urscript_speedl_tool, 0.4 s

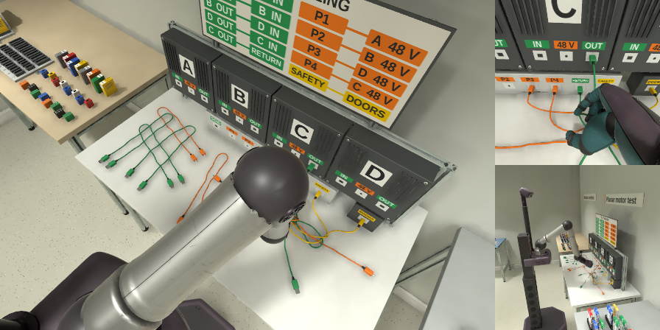R 104 829 441, -31 83 46, 83 -1 56, 16, tips 15 25 124, 15 69 125, 6 43 74, -10 40 66, -22 39 59. Base. Camera 1760, 2 83 56, 100 -3 0

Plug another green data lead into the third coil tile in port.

speedl(in_tool([-0.010, -0.022, 0.022, 0.33, 0.02, -0.50]), a=5)
rq_move(212)
set_thumb([0.000, 0.000, 0.000])
set_index([0.000, 0.000, 0.000])
set_middle([0.000, 0.000, 0.000])
set_ring([0.000, 0.000, 0.000])
set_little([0.000, 0.000, 0.000])
set_base([0.000, 0.000, 0.000])
